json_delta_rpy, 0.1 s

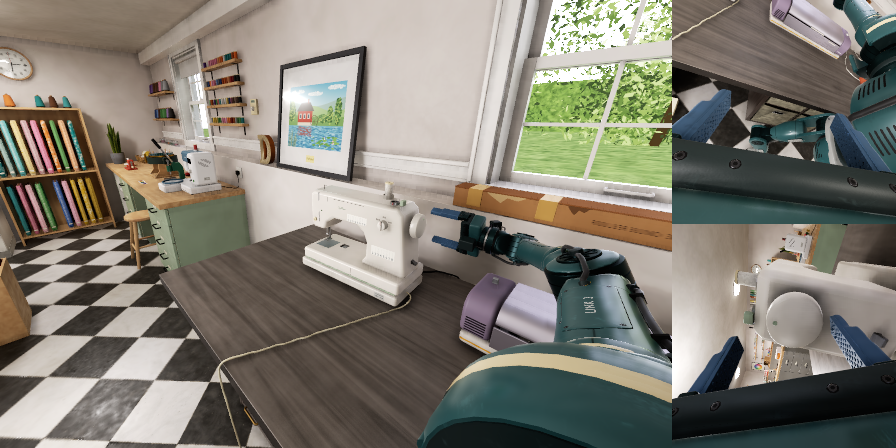R 416 -780 258, 100 9 2, 5 -39 -92, 96. L 386 80 335, -28 -85 -45, -93 14 33, 110. Camera 95 -65 543, 67 -65 -36, -70 -71 0

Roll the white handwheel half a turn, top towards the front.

{"right": {"position": {"x": 8.3, "y": 1.6, "z": -4.2}}}
